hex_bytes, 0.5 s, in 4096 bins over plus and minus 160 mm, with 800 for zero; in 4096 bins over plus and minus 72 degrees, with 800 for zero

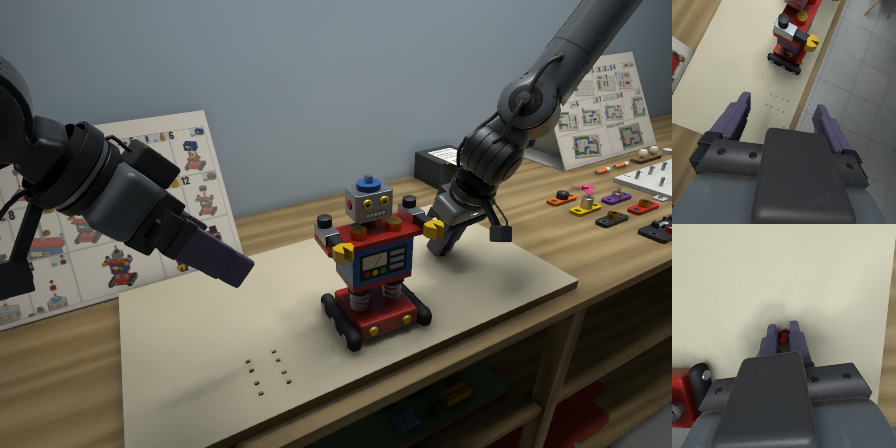R 175 391 636, -21 92 33, 85 0 52, 18. L -132 204 341, 48 77 41, 65 0 -76, 90. Base. Camera 430, -2 47 88, 100 4 0

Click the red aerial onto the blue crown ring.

8527C670E8078017F4E508008008008008008000A9800800800
